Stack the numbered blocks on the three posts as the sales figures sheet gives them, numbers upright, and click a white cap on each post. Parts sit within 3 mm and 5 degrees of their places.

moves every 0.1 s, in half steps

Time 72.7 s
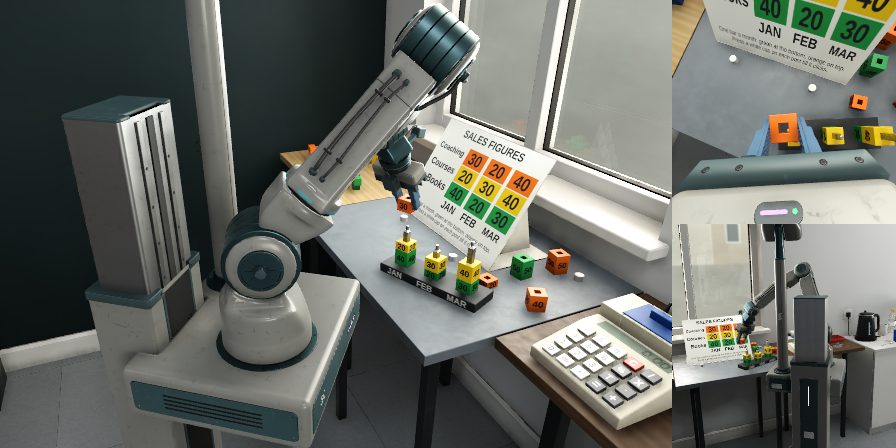C526 R544625535531588536575500434035e533526439

R498482463e475476470
R499488477500502500500e485486480
R499492485e491492486
R499496492
hold
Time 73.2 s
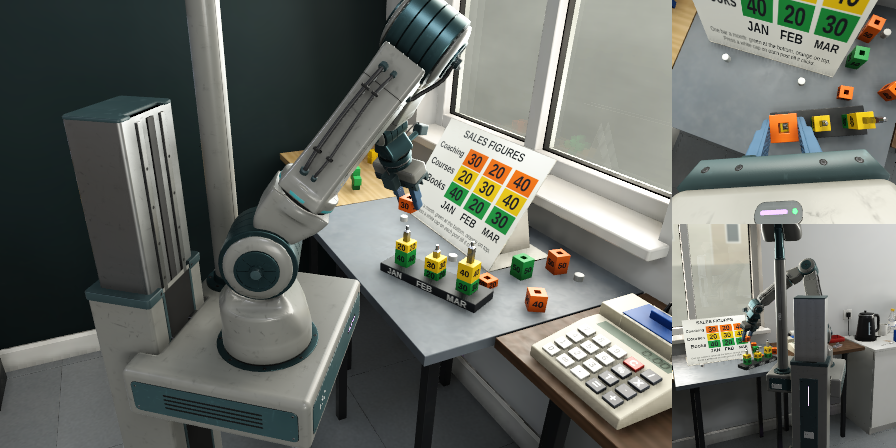C526 R543622527533588534572500431035e529522433

hold
hold
hold
R500520500
R498540501
R498550501
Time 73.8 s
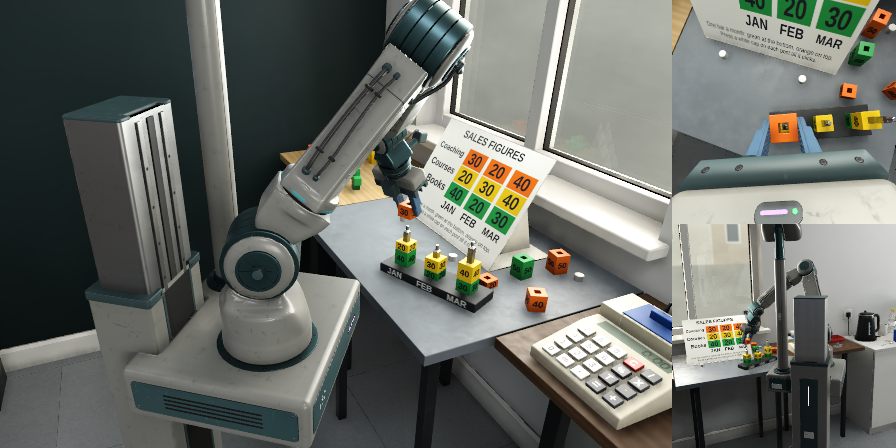C526 R543627527532588534572500431035e530523435

R498546501
R497542499
R499536498
R499536498e523524513
R500538500
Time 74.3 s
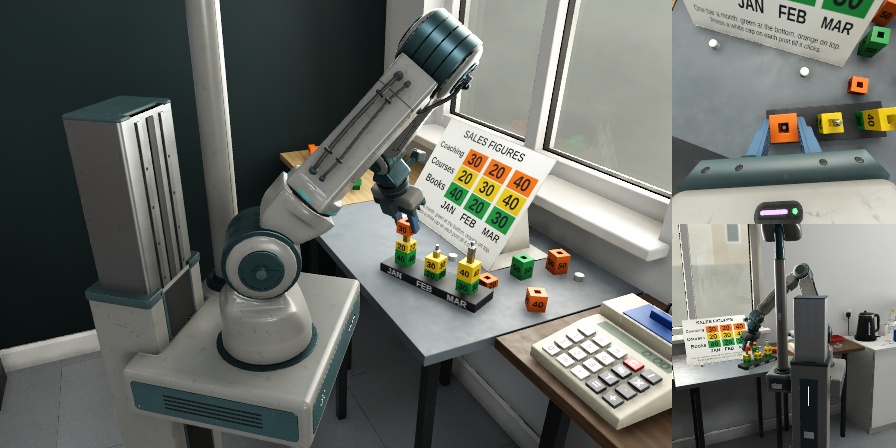C526 R543638527533588534572500431035e535528440

R500534500
R500524500
R499512498
hold
hold
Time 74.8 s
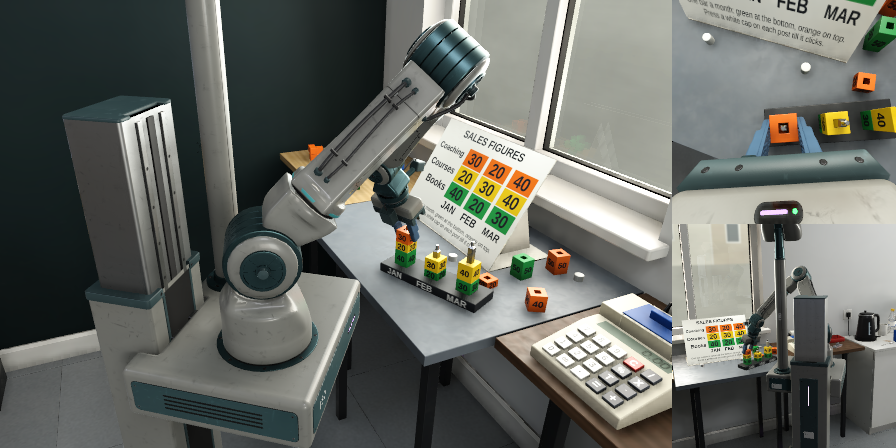C526 R543642527533588534572500431035e538532443

R500500500500500500517
hold
hold
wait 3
R494480494
R489460487
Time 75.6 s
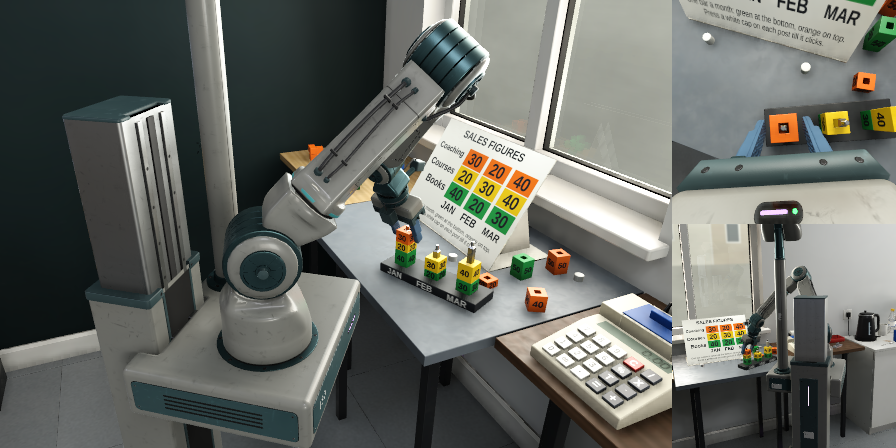C526 R543641527532588534572500431052e537531442

R491454486500502500500
R500462494500508500500
R518472505500518500500
R533476510500528500500
R542480514498534501500
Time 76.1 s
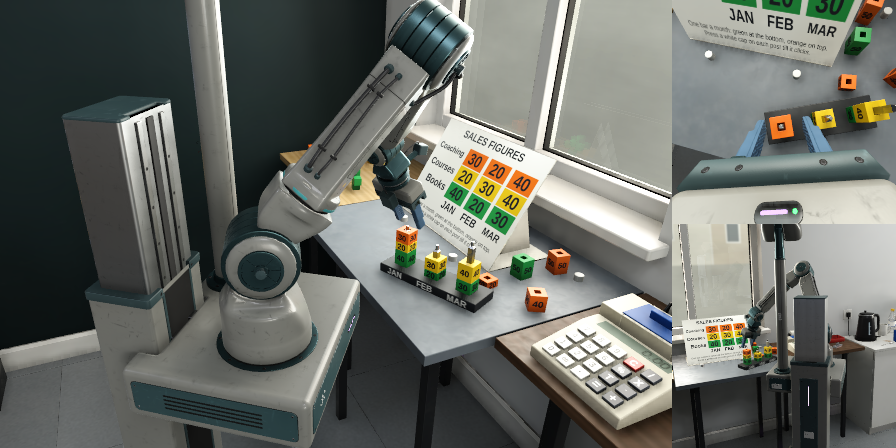C526 R545632526536588530563501423052e531525440

R546484512498538501500
R545492508500540500500e510514524
R543498503499540498500
R542506499499538498500
R539510496500538500500
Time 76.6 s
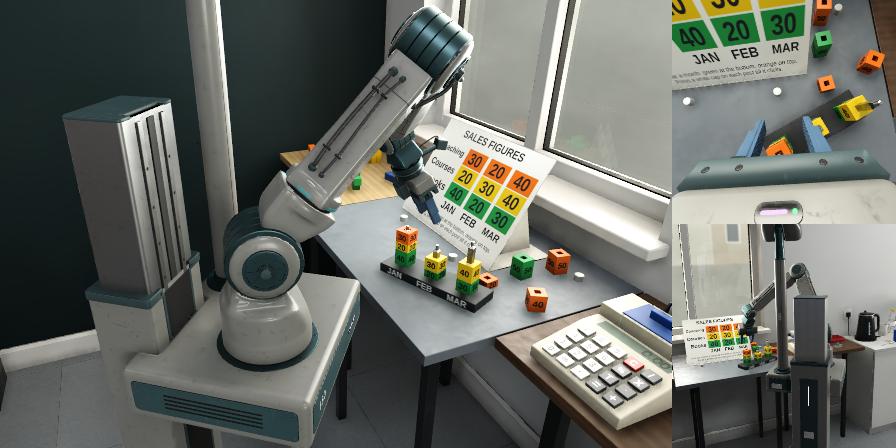C526 R557630528544588516533500406052e533528446

R537514492500538500500
R534518489500540500500
R532520488500538500500
R532520488500538500500
R529522486497538499500e516526522
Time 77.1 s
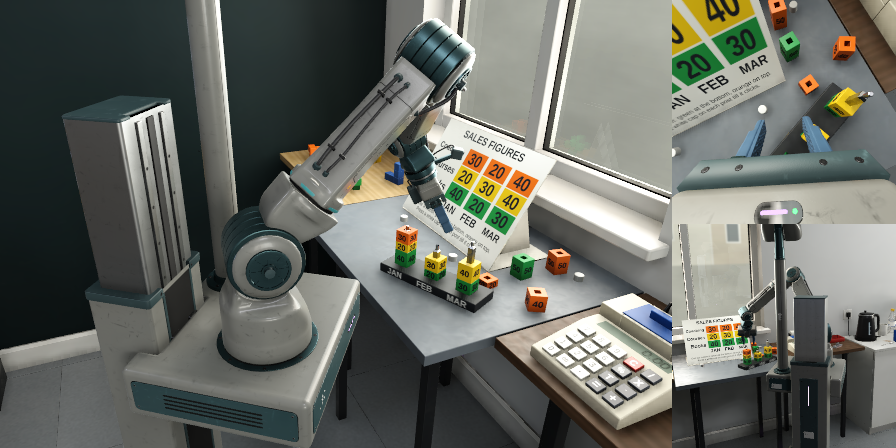C526 R566634525547588500499501400052e536533452

R529522484497540499500e518528522
R527522485500538500500
R527522485500538500500
R527524485500538500500
R524526484500540500500
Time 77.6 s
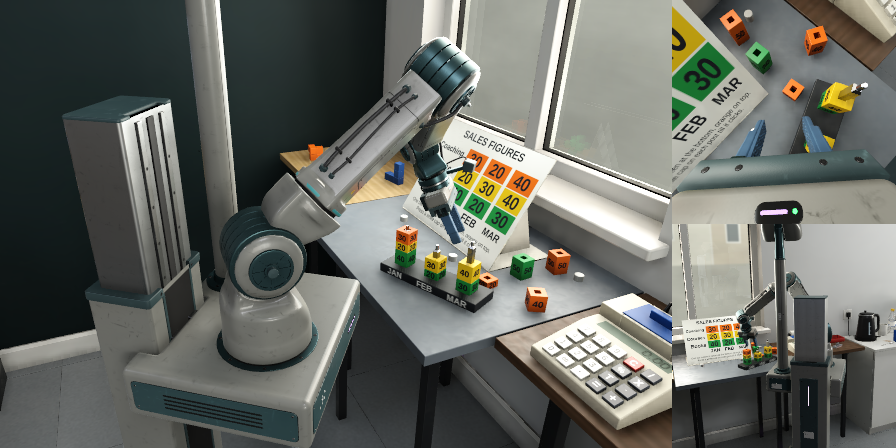C526 R573641521544588483464500407052e540540458

R526526483500538500500
R524526484498538501500
R524528484498538501500
R525528481500538500500
R527530481499538498500
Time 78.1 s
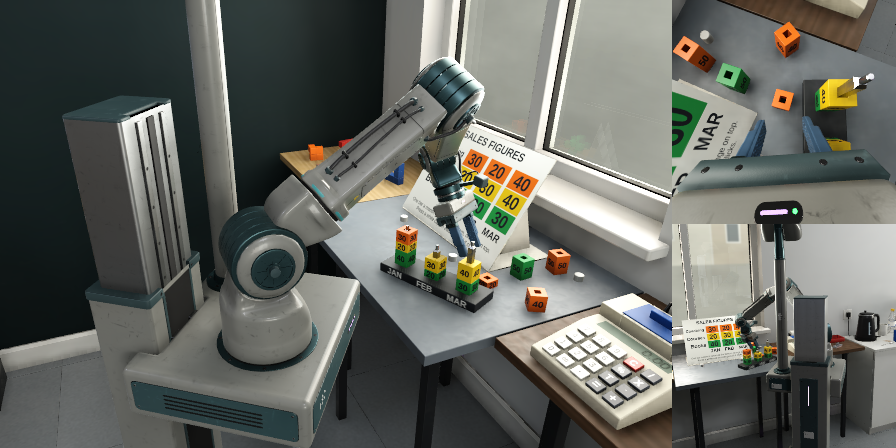C526 R579648517535588469434500425052e544548462

R528530482499538498500e520540510
R525530486500534500500
R520524485500526500500
R515518489500518500500
R511512494500512500500
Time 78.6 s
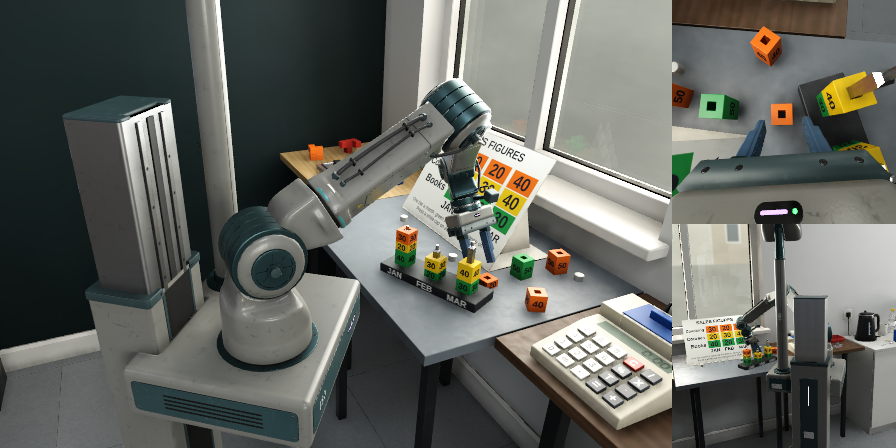C526 R585654513526588461417500445052e548556464

R507508496500508500500
R503504497500504500500
R501502497500502500500
hold
hold
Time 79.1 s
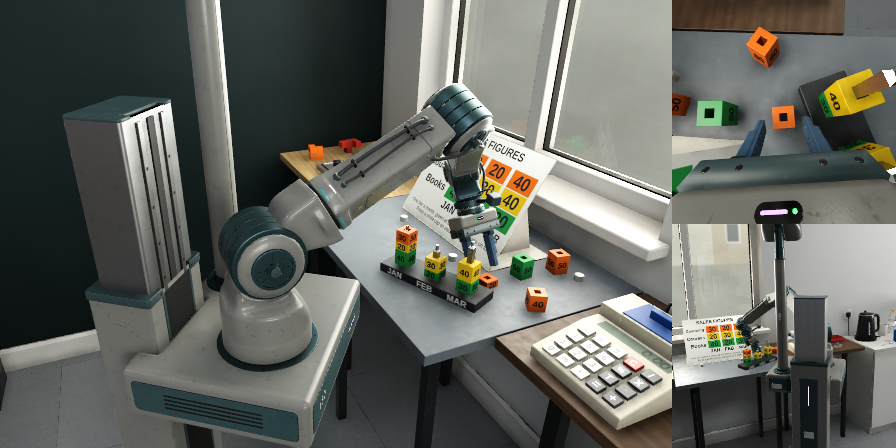C526 R586656512524588460414500449052e549558465

hold
hold
R504518492
R510536484
R510538484500502500500
R506526487
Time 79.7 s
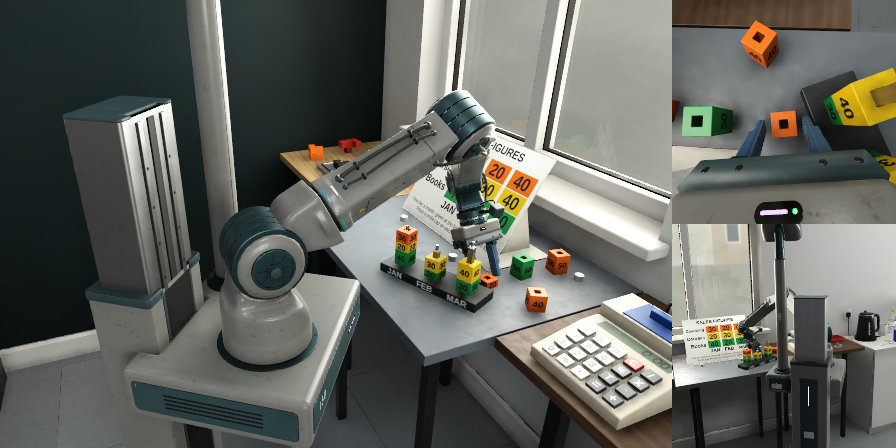C526 R588662510524588459414500449052e550560464

R502514493
hold
hold
hold
R500498500500500500460
R500498500500500500460
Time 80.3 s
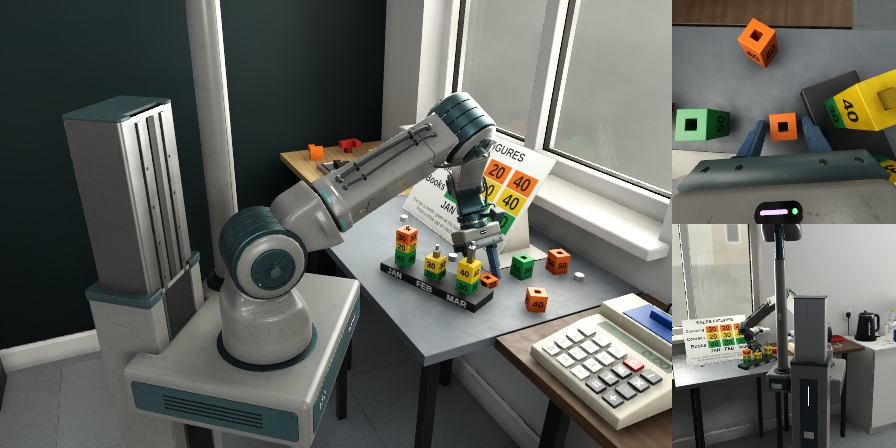C526 R588663509524588459414500449041e550561464

R500500500500500500460
hold
hold
hold
R499480504500498500500
R496460508500494500500
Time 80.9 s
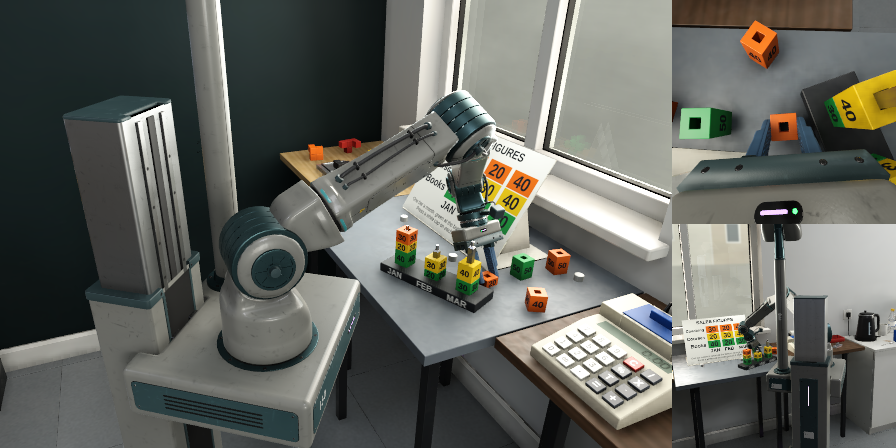C526 R588662509524588459414500449035e550561464

R493450511500484500500
R493456511500472500500
R493458511500464500500e489462478
R490460509502462499500e489462474
R490464508500462500500
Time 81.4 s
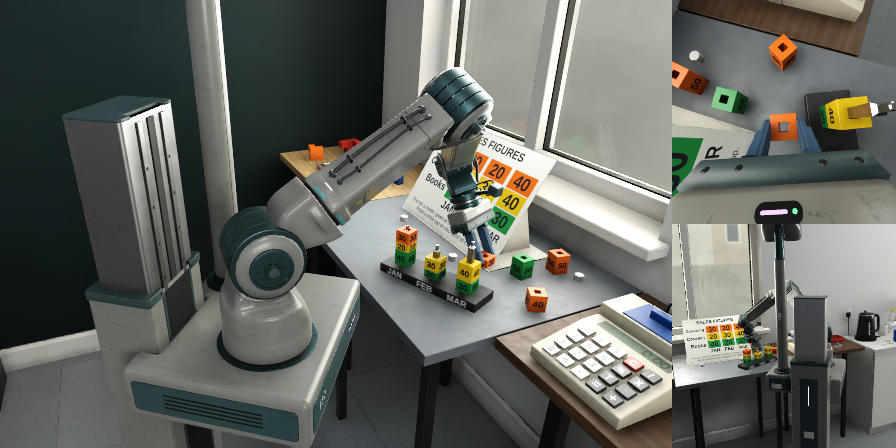C526 R586649512534588468432500427035e547551460

R488466508500460500500
R488468508500460500500
R487468506502462499500
R485472507500462500500
R485472505500462500500
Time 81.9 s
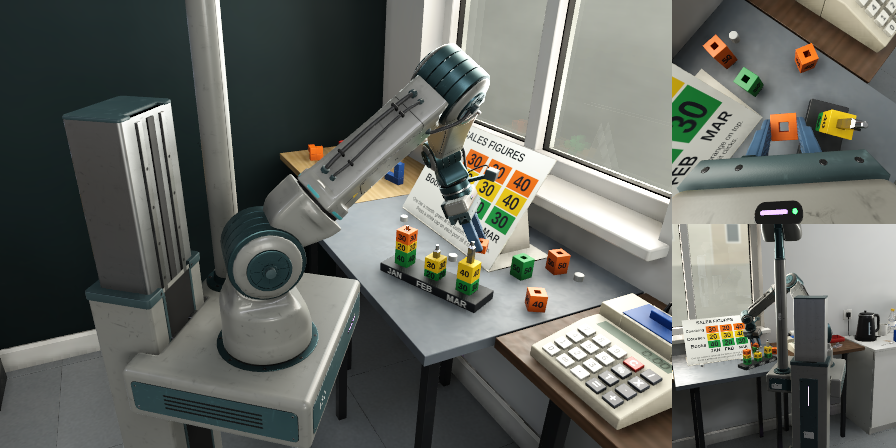C526 R583642514543588480458500409035e543541454

R483474506500462500500
R482474504501462502500
R482474502501460502500e490474463
R481474500502460499500e489474461
R479476501502462499500
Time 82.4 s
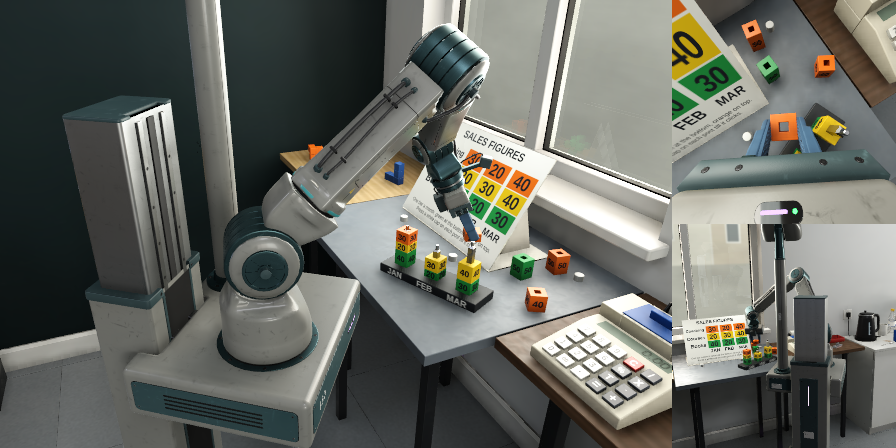C526 R578635515547588498496500400035e539534446

R477478501500462500500
R477478499500462500500
R476480497500462500500
R476478497501462502500
R473480496501460502500
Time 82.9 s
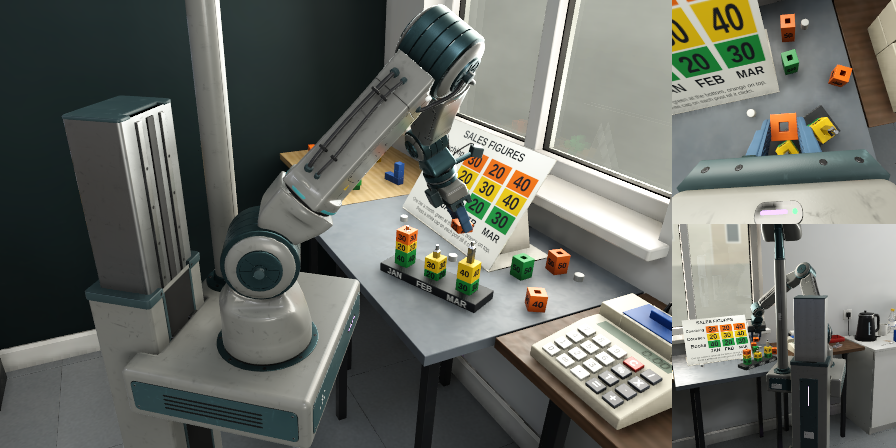C526 R572630515545588512527500404035e534527437

R473480494502460499500
R468482492502462499500
R466482492500462500500
R465482490500462500500e488490456
R470482491500466500500
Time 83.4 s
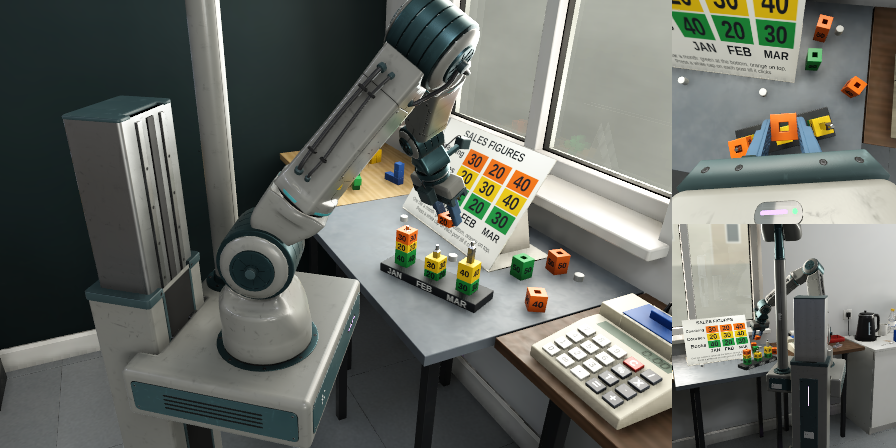C526 R564625513538588527559500419035e530522426

R474486492501474502500
R479490494501482502500
R484494497500488500500
R491496497500492500500
R493498498500494500500
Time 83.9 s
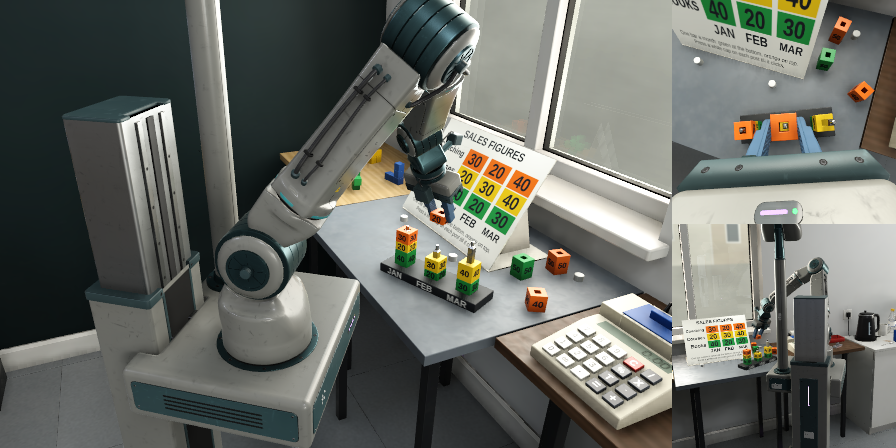C526 R559623512533588533571500430035e528521420

hold
hold
hold
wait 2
R500518500
R498538501
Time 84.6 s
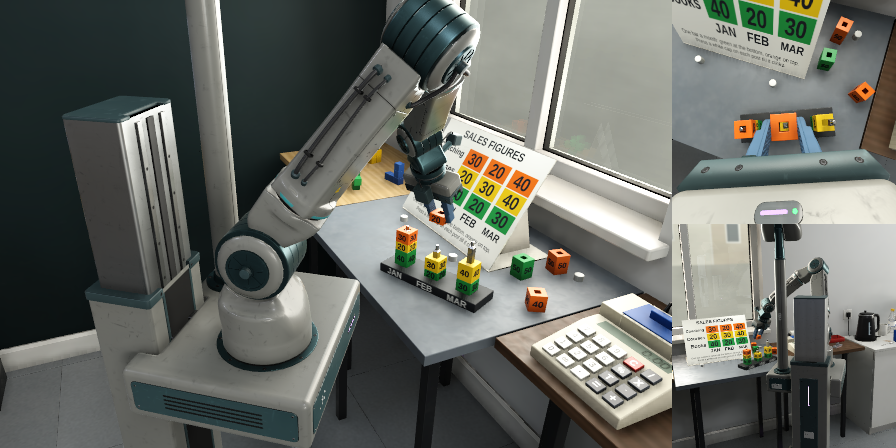C526 R558624511533588534572500430035e528521420

R498550501
R498550501
R498548501
R498546501
R500540500
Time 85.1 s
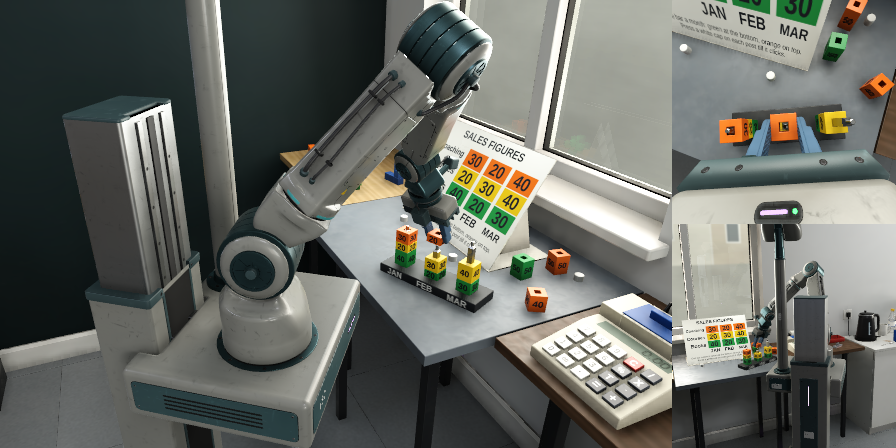C526 R558637512533588534572500431035e534526427

R499532498
R499528498e524524503
R500526500
R500522500
R498518501
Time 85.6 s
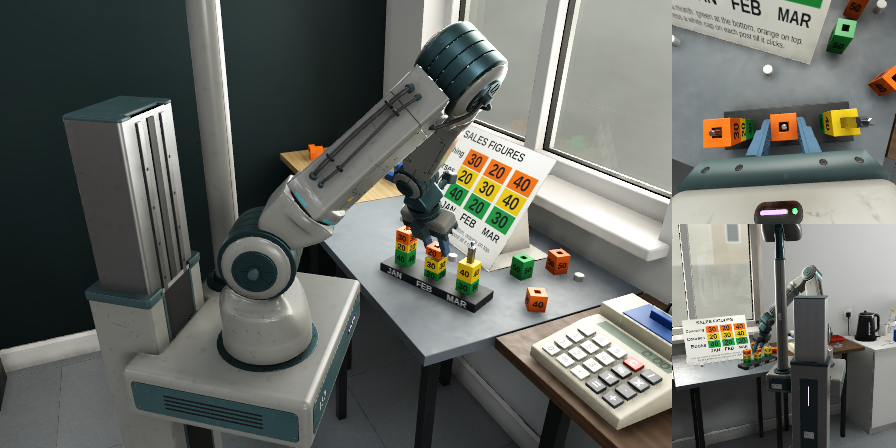C526 R558644512533588534572500430035e540532428

R497510499
R500504500
hold
hold
R500502500500500500517
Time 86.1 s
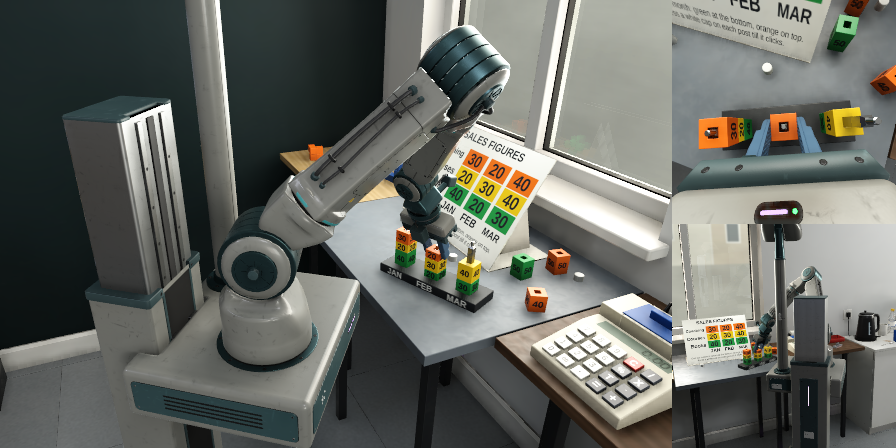C526 R558645512533588534572500430035e541533428

hold
hold
hold
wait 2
R494476494
R489452485
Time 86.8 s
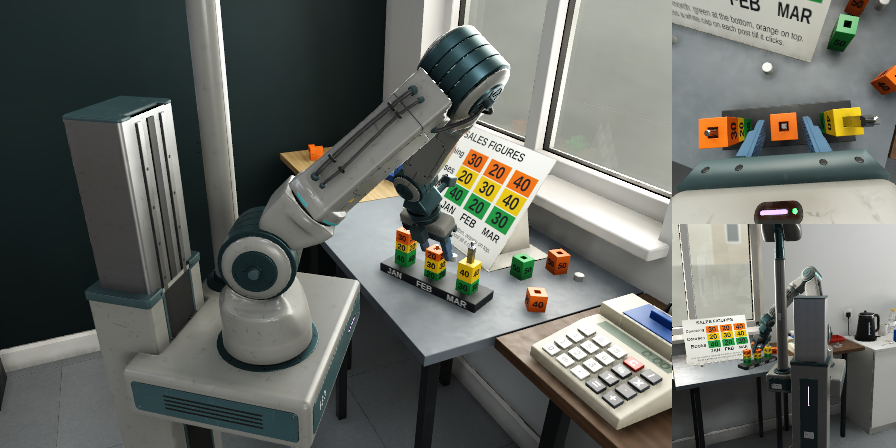C526 R558646512533588534572500430052e540531428

R494432477500508500500
R512428471500518500500
R537426465500528500500e441454469
R558432458500534500500e457470466
R576458456500538500500
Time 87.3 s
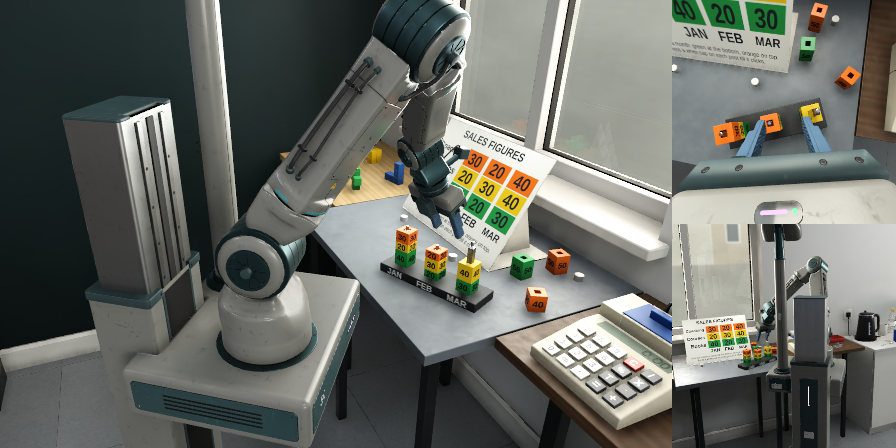C526 R561628504538588529561500421052e525519421

R584488462500540500500
R586514468500540500500
R582532469498540501500
R577544471498540501500
R574554474500540500500e555546520
